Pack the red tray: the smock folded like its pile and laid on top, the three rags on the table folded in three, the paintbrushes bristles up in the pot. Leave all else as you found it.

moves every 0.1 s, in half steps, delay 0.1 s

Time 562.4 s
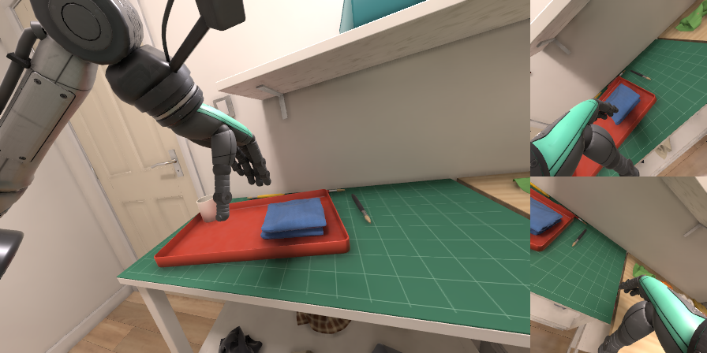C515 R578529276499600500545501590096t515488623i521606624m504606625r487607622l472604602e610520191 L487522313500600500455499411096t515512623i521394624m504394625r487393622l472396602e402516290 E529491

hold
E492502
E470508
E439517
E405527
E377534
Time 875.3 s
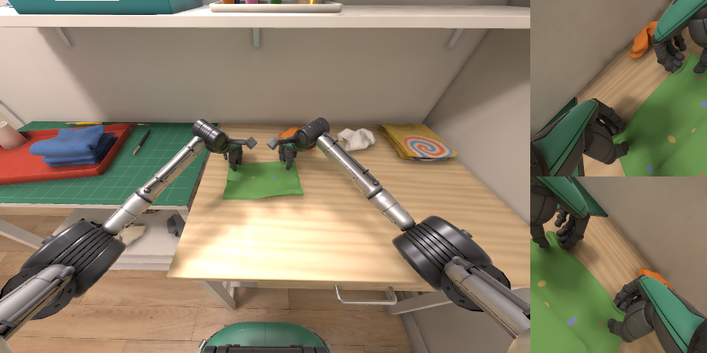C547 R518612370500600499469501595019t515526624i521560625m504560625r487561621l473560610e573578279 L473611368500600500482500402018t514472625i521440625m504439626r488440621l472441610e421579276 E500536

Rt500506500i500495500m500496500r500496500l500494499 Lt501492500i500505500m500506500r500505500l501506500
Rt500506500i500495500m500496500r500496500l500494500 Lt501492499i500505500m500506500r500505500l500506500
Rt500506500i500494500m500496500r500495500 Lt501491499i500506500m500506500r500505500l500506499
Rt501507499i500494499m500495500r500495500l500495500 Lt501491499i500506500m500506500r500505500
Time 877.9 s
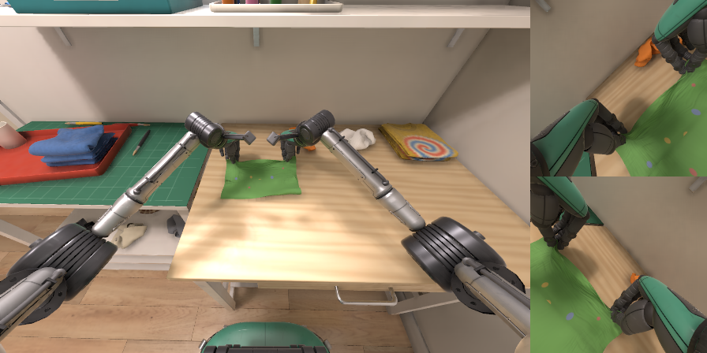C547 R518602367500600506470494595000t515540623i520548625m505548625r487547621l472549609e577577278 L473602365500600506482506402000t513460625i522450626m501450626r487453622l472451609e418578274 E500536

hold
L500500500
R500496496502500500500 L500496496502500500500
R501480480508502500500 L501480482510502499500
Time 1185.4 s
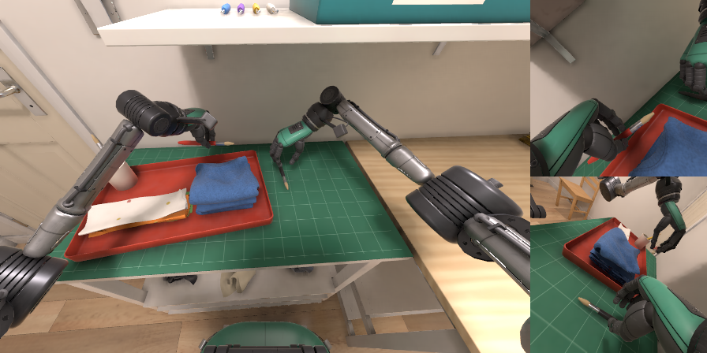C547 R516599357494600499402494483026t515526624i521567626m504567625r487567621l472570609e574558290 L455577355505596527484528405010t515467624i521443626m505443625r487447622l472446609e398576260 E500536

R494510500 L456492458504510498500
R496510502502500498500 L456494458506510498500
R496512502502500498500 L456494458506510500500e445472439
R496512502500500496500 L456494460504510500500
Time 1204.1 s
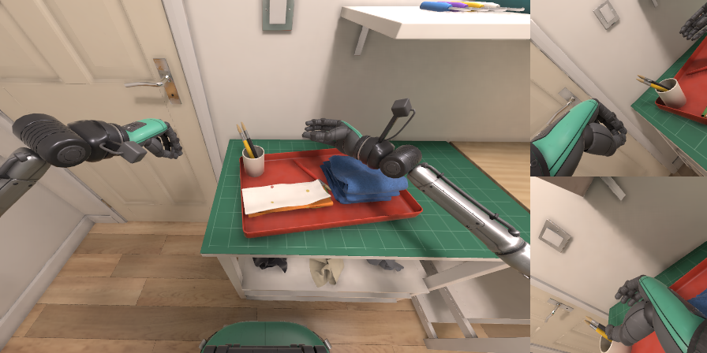C547 R531568355405513528530516594049t514515625i521579626m504579626r488579621l472581609e613572246 L441574339511594532472534410000t515459624i521449625m504449624r487449622l472447609e382568238 E500536

R564488457504502496500t501496500i500504500m500504500r500504500l500503500
R562490459504502496500t500498500i500502500m500502500r500502500
R550492467502502496500t500496500i500503500m500504500r500503500l500503500
R539492474502502496500r500502500
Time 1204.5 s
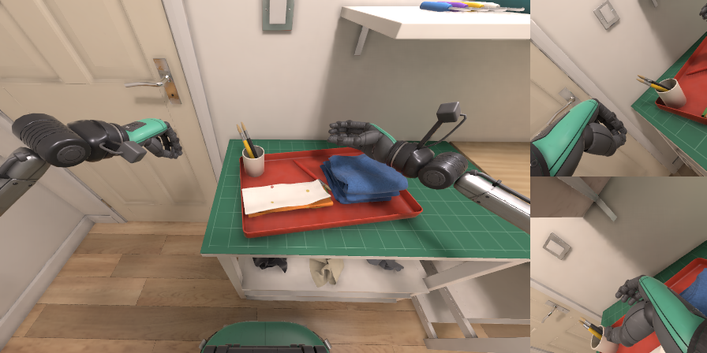C547 R546565347406516531533512594055t515512625i521582626m504582626r487582621l472584609e624556235 L441574339511594532472534410000t515459624i521449625m504449624r487449622l472447609e382568238 E500536

R535494478502502496500
R529496479t500498500i500502500m500502500r500502500l500502500
R527494477500500498500e502354506
R531492474502502496500e489344513
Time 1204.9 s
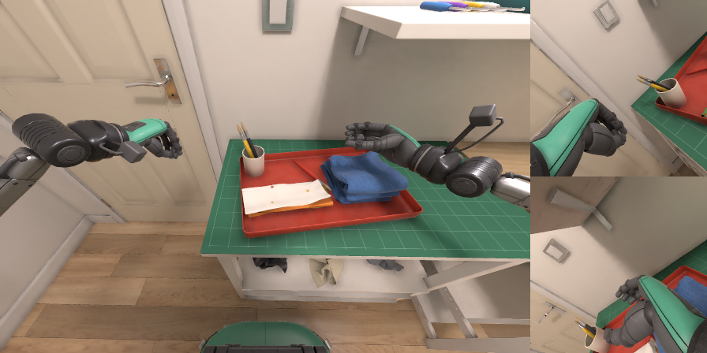C547 R555564342407518533535510593061t515509625i521584626m504585626r487585621l472587609e628529231 L441574339511594532472534410000t515459624i521449625m504449624r487449622l472447609e382568238 E500536

R535492476i500500499e480378507
R545490472502504496500t500499499i500502499m500501499r500502500l500501500e478410491
R556492465502504494500m500501500e473416485
R564488459504504494500t500497500i500503500m500502500r500503500l500502499e469420480
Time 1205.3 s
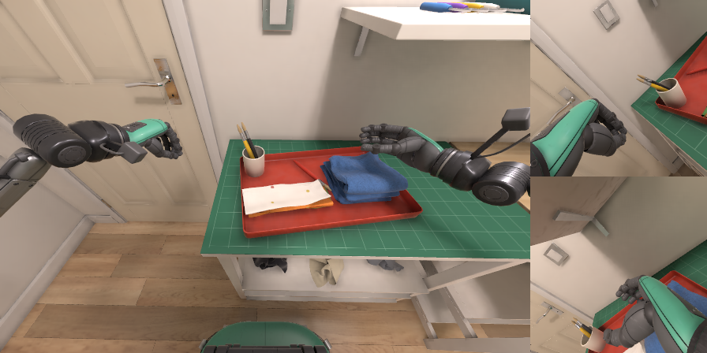C547 R562563338408520535537508593062t515508625i521585625m504586625r487586621l472588609e625511231 L441575339511594532472534410000t515459624i521449625m504449624r487449622l472447609e382568238 E500536

R566488457504502494500t500498500
R566490457502502494500t500497500i500502500m500503500r500503500l500503499
R566488459502504494500l500504499
R566490459502504496500t500497500i500503500m500503500r500502500l500505498
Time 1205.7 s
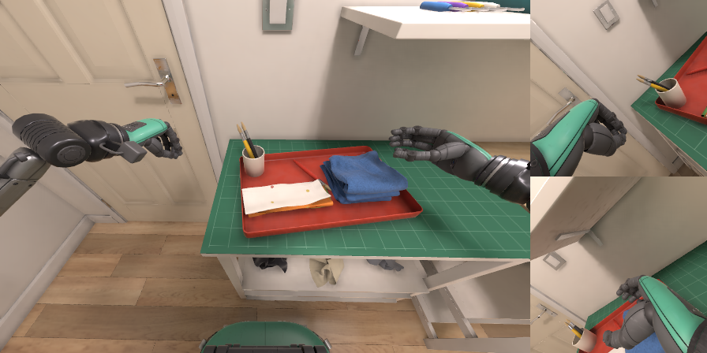C547 R578560329411524538540503592068t515505624i521588625m504588625r487589621l473589609e617493225 L441574339511594532472534410000t515459624i521449625m504449624r487449622l472447609e382568238 E500536

R564490459504504496500i500502500
R550492467502502496500r500501500
R525496483
hold
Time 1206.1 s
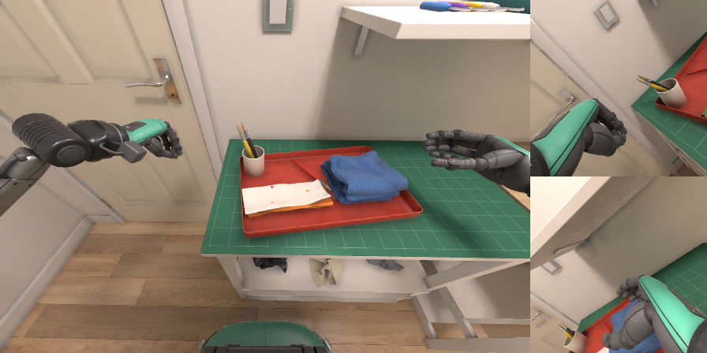C547 R590558322412526541542501591073t515503624i521590625m504590625r487591621l473593608e614489222 L441574339511594532472534410000t515459624i521449625m504449624r487449622l472447609e382568238 E500536

hold
hold
hold
L534496496498506502500t501498499i499502499m500499500r500499500l500499500
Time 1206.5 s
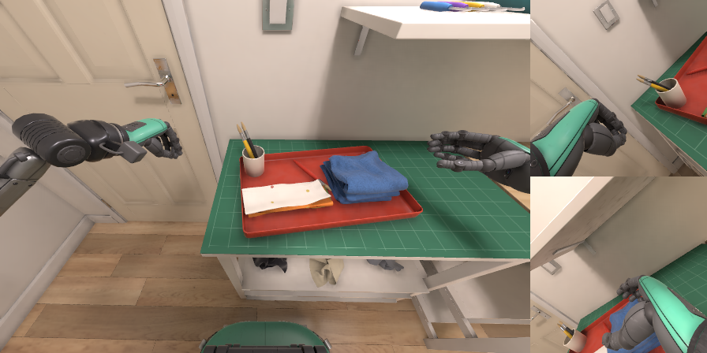C547 R591558322412526541542501591073t515503624i521591625m504591625r487591621l473593608e614489222 L441574339511594532472534410000t515459624i521449625m504449624r487449622l472447609e382568238 E500536

L568492493494514504500t501500500i500499500m500498501r500497500l500497500
L584490492494518504500t500507501i500492501m500492501r500493500l500492500
L582492490494516504500t500504501i500494501m500496501l500495500
L582492490494516502500t500508500i500491499m500492500r500492500l500493500
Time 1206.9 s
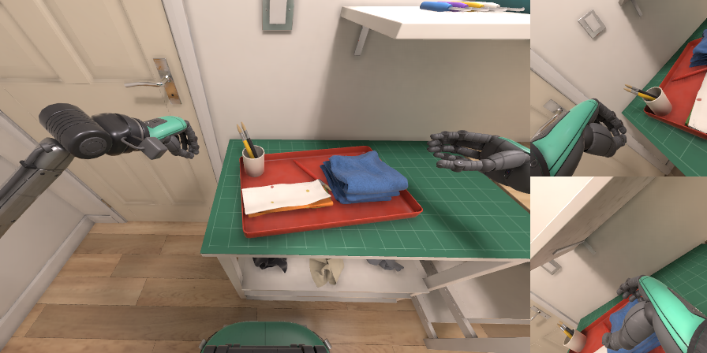C548 R591558322412526541542501591073t515503624i521591625m504591625r487591621l473593608e614489222 L456573338511596527462529412005t515463624i521443626m504443625r487444622l472441609e388571249 E500536

L582492490494516502500t500502500i500498499m500498500r500497500l501498500
L582492490494518502500t500506500i500494499m500494500r500494500l501493500
L580492490494518504500t500503500i500498500m500498500r500497500l500497500
L580492492492516504500t500508500i500493500m500493500r500492500l500492500
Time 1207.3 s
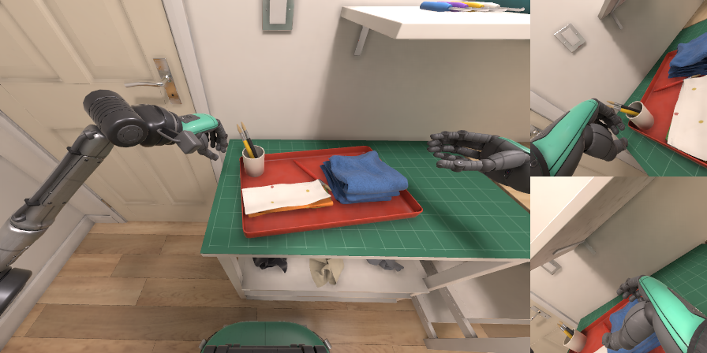C547 R591558322412526541542501591073t515503624i521591625m504591625r487591621l473593608e614489222 L473572337512597521451524416016t515468624i521438625m504438625r487437622l473435609e398573262 E500536

L582496496492516504500t500502500i500498500m500498500r500498500l500498500
L580502502494516504500t500507500i500493500m500493500r500494500l500493500
L578508506496514504500i500494500r500495500
L579512512496514504500m500495500l500495500
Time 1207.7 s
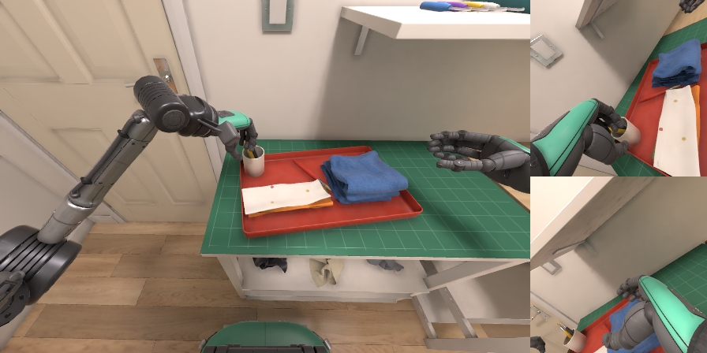C547 R591558322412526541542501591073t515503624i521591625m504591625r487591621l473593608e614489222 L488572337511598516442519421027t515474624i521432625m504432625r487432622l472430609e407573271 E500536

L579514514496514504500
L579516516494514504500
L579518516494514504500
L579518516496514504500
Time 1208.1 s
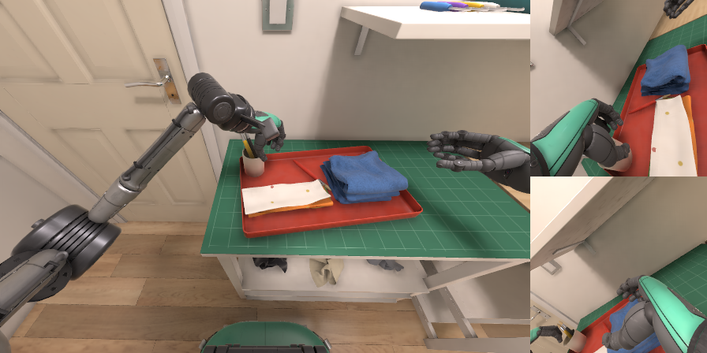C547 R591558322412526541542501591073t515503624i521591625m504591625r487591621l473593608e614489222 L507576342508599510433513427033t515477624i521429625m504429625r487429622l472426609e423572282 E500536

L577516516496512504500
L575518518496512504500
L573524518496512502500
L567532519496512502500
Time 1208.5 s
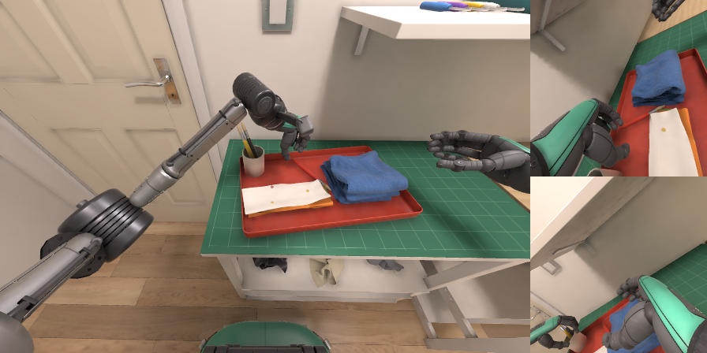C547 R591558322412526541542501591073t515503624i521591625m504591625r487591621l473593608e614489222 L521579346506600506426508433033t515477624i521429625m504429625r487429622l472426609e434569286 E500536

L559540521498510504500
L553552523498506504500
L547558526498504502500
L543562526498504502500e544490500
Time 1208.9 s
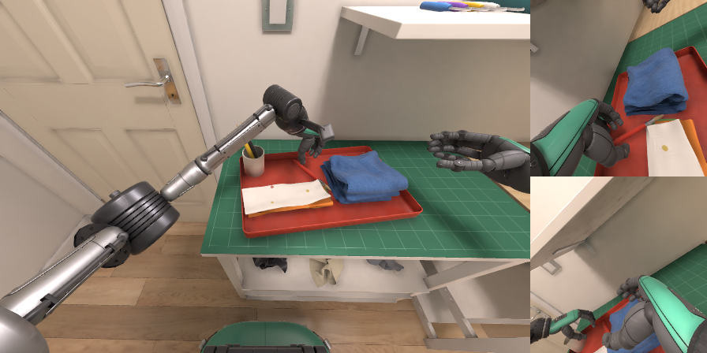C547 R591558322412526541542501591073t515503624i521591625m504591625r487591621l473593608e614489222 L534590351503600502422503438033t515477624i521429625m504429625r487429622l472426609e449566288 E500536

L539560526498504502500e536480504
L525538517e520484505
Le504496502
L498500502
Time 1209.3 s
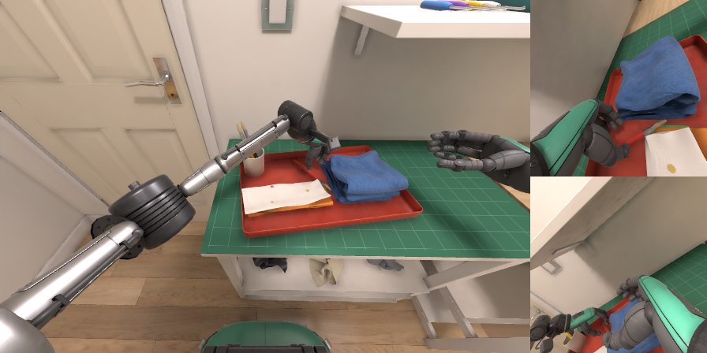C548 R591558322412526541542501591073t515503624i521591625m504591625r487591621l473593608e613488222 L540598355501600501420501440033t515477624i521429625m504429625r487429622l472426609e454563289 E500536

hold
L498502500
L500514500e494498500
L500528498e490496503
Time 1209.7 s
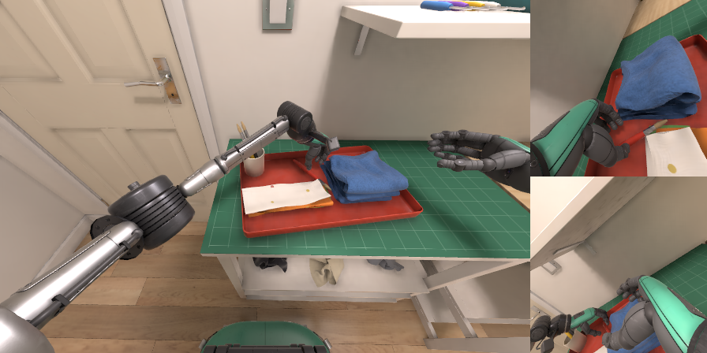C548 R591558322412526541542501591073t515503624i521591625m504591625r487591621l473593608e613488222 L539599355502600501421502439033t515477624i521429625m504429625r487429622l472426609e454563289 E500536

L500534498e492502500
L500534496e498510496
L502534498
L502532498
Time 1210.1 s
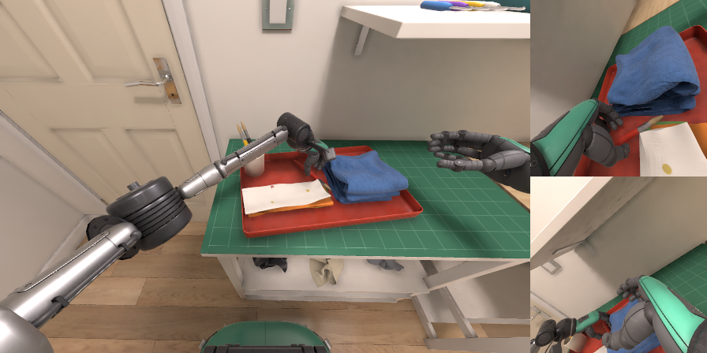C548 R591558322412526541542501591073t515503624i521591625m504591625r487591621l473593608e614489222 L540606355502600501421502439033t515477624i521429625m504429625r487429622l472426609e453564289 E500536

L502522496
hold
Lt501501500
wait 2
Lt501497500i500503500m500504500r500504500l500504500
Li500504500m500505500r500506500l500505500
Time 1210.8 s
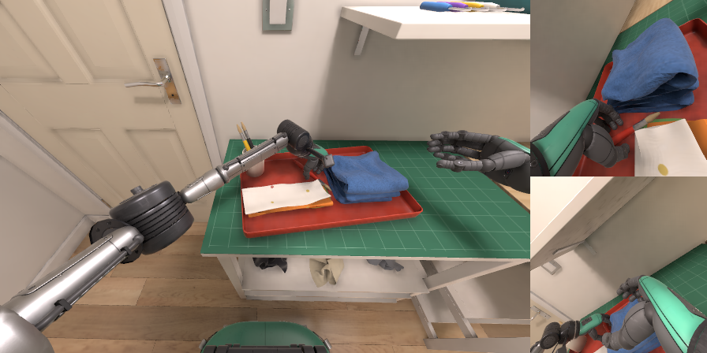C547 R591558322412526541542501591073t515503624i521591625m504591625r487591621l473593608e614489222 L540610354502600501421502439033t514477624i521429625m504429625r487429622l472427609e453566288 E500536

Lt501496500m500505500l500505500
Lt501496500i500504500m500505500r500506500l500505500
Li500504500m500505500r500506500l500505500
Lt501496500i500504500m500505500r500506500l500505500
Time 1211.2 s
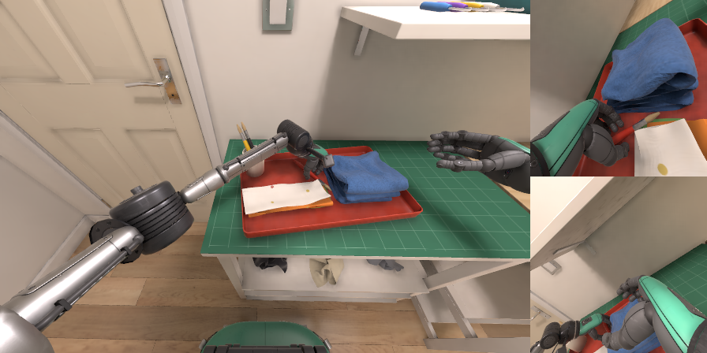C547 R591558322412526541542501591073t515503624i521591625m504591625r487591621l473593608e614489222 L540610354502600501421502439025t514474624i521434625m504436625r487436622l472433609e453566288 E500536

Lt501496500i500504500m500505500r500506500l500505500
Lt500495500i500504500m500505500r500506500l500505500
Lt500495500i500504500m500505500r500506500l500505500
Lt500495500i500504500m500505500r500506500l500505500
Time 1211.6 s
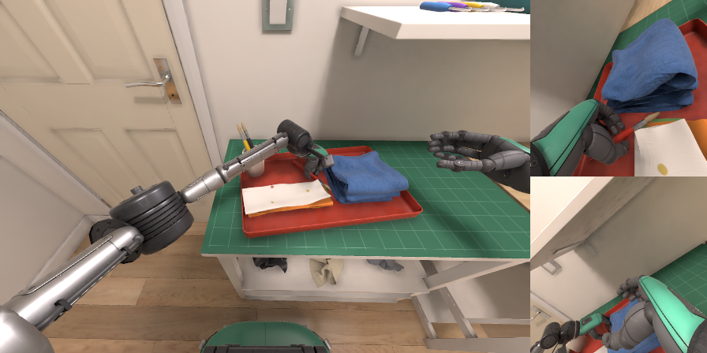C547 R591558322412526541542501591073t515503624i521591625m504591625r487591621l473593608e614489222 L540609354502600501421502439017t515472624i521438625m504441626r487443622l472439609e453566288 E500536

Lt500499500i500504500m500505500r500501499l500505500
Li500504500m500506499l500505500
Li500505500m500500499
Li500505500
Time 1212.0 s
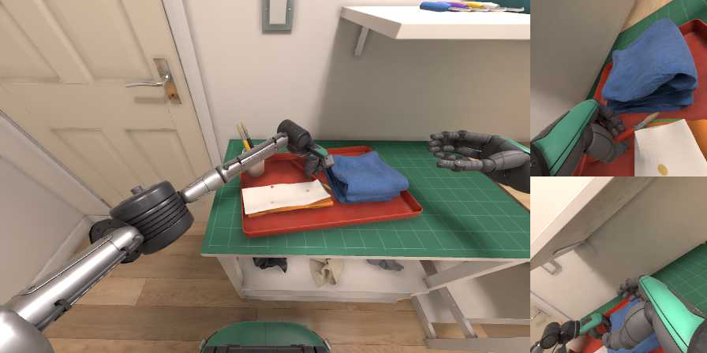C547 R591558322412526541542501591073t515503624i521591625m504591625r487591621l473593608e614489222 L540609354502600501420502439012t515471625i521443625m504446626r487445622l472445609e453566288 E500536

L498502500i500505500
Lt501493499i500501499m500504499l501502500
Lt501489498i499503498m500505499
Lm500504499
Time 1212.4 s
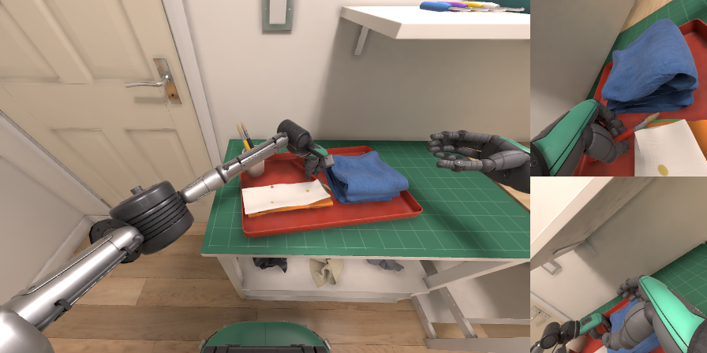C547 R591558322412526541542501591073t515503624i521591625m504591625r487591621l473593608e614489222 L540609354502600501421502439011t515471625i521446626m504446625r487445621l472448609e453566288 E500536

Li500504499m500504499l500502500
hold
hold
hold
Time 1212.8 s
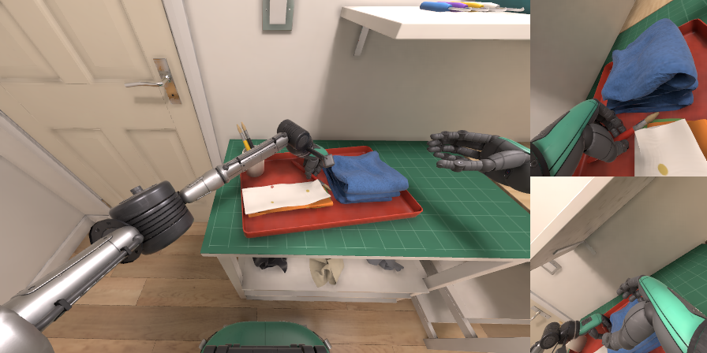C547 R591558322412526541542501591073t515503624i521591625m504591625r487591621l473593608e614489222 L540609354502600501420502439010t515470625i521446626m504446626r487445621l473450609e453566288 E500536

hold
hold
L498492504
L494480506
L494472506
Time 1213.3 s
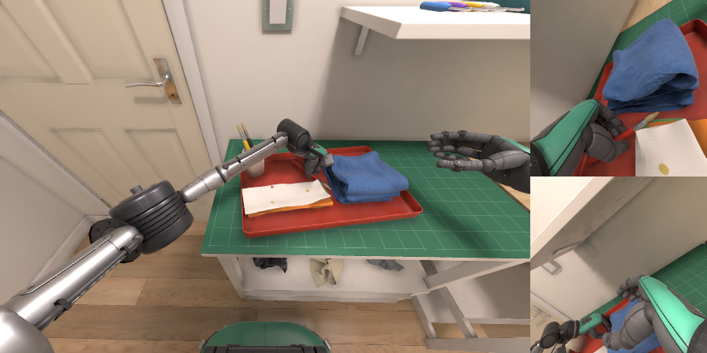C547 R591558322412526541542501591073t515503624i521591625m504591625r487591621l473593608e614489222 L539608355502600501421502439010t515470625i521446626m504446626r487445621l473450609e453565288 E500536

L494470504
L494470502
L492472502
L492472502
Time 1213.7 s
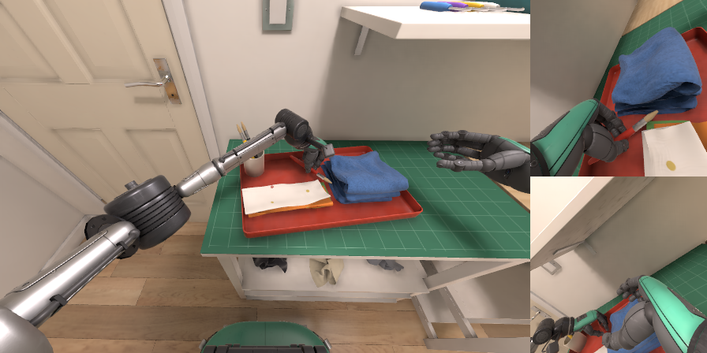C547 R591558322412526541542501591073t515503624i521591625m504591625r487591621l473593608e614489222 L538602355502600501421502439010t515470625i521445626m504446626r487445621l473450609e452563289 E500536

L492472502
L492472502
L494472500
L494472500
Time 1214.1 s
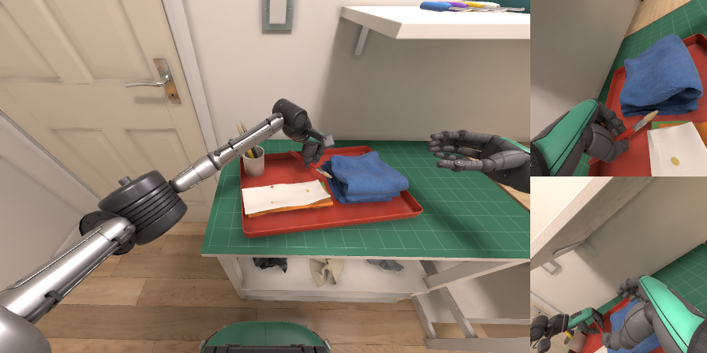C547 R591558322412526541542501591073t515503624i521591625m504591625r487591621l473593608e614489222 L537597356502600501421502439010t515470625i521445626m504446626r487445621l473450609e451562290 E500536

L494472500
L492472502
L492474502
L494484500
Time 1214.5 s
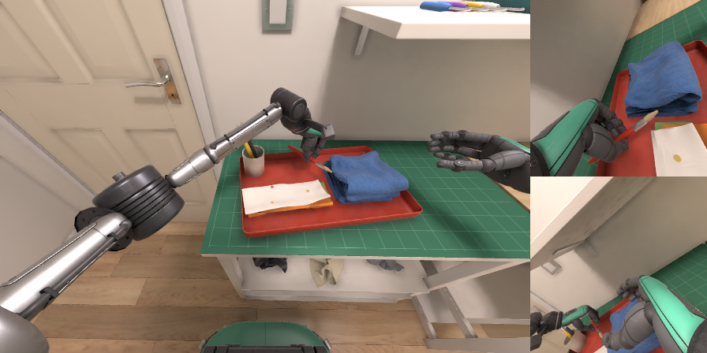C547 R591558322412526541542501591073t515503624i521591625m504591625r487591621l473593608e614489222 L535591356502600501421502439010t515470625i521445626m504446626r487445621l473450609e450560291 E500536

L498494500
hold
hold
L492490498494492492500t499491498i499505498
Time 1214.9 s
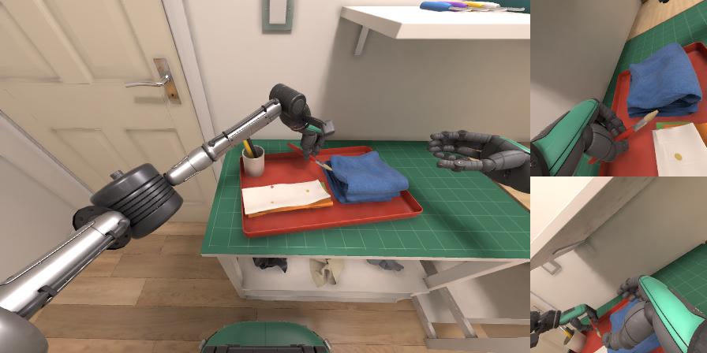C547 R591558322412526541542501591073t515503624i521591625m504591625r487591621l473593608e614489222 L535590356502600501421502439010t515470625i521445626m504446626r487445621l473450609e449559291 E500536

L482480497485484485500
L476474497483480481500
L478476497483482481500
L480476497481482481500
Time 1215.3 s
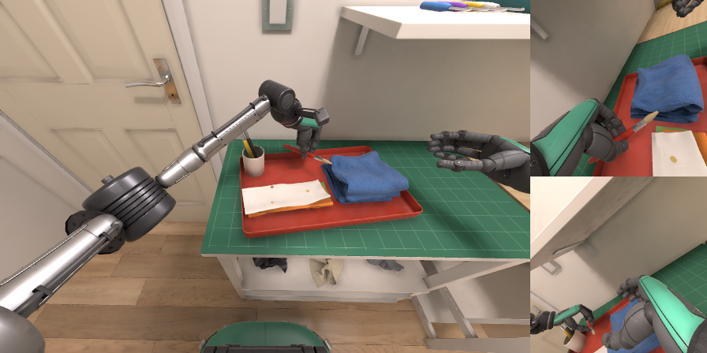C547 R591558322412526541542501591073t515503624i521591625m504591625r487591621l473593608e614489222 L532586355513599493428505431010t514470625i521446626m504446626r487445621l473450609e446561291 E500536

L480476497481482483500
L480476497481480483500e474508497
L478476497481480481500e472508495
L478476497481482481500
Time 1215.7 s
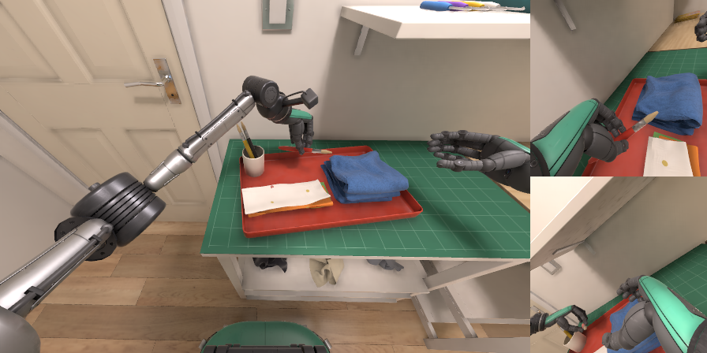C548 R591558322412526541542501591073t515503624i521591625m504591625r487591621l473593608e613489222 L528580354528595484439505421010t514470625i521446626m504446626r487445621l473450609e440563290 E500536

L478478497483482483500
L480480495483482483500
L478478497483480481500
L478480497485480481500
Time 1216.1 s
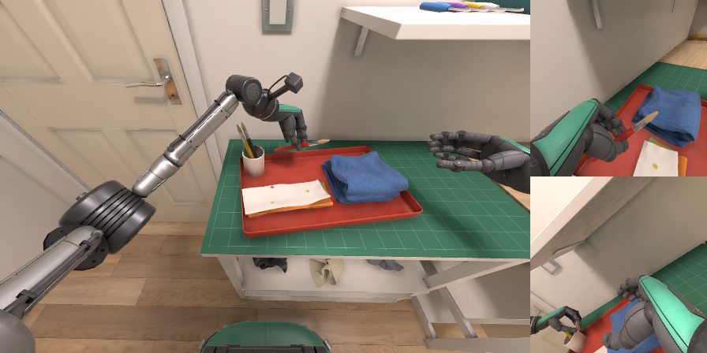C547 R591558322412526541542501591073t515503624i521591625m504591625r487591621l473593608e614489222 L524575353546586478453502412010t514470625i521446626m504446626r487445621l473450609e434567287 E500536

L476480497487480481500
L474484495491480478500
L474486497495478478500
L474486497497478478500
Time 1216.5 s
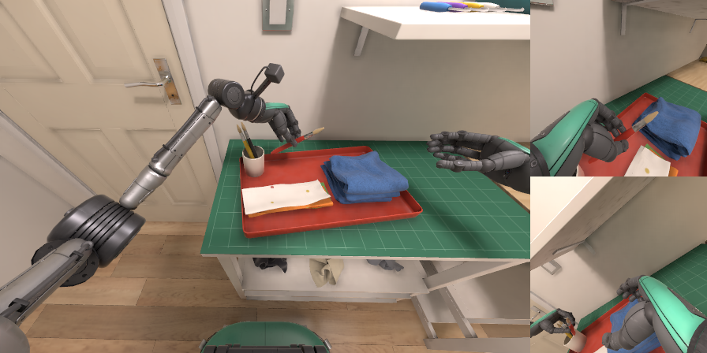C547 R591558322412526541542501591073t515503624i521591625m504591625r487591621l473593608e614489222 L520572352560577480466502406010t514470625i521446626m504446626r487445621l473450609e430571284 E500536

L474486497497478478500
L472488497497478478500
L474488497497478478500
L474488497497478478500
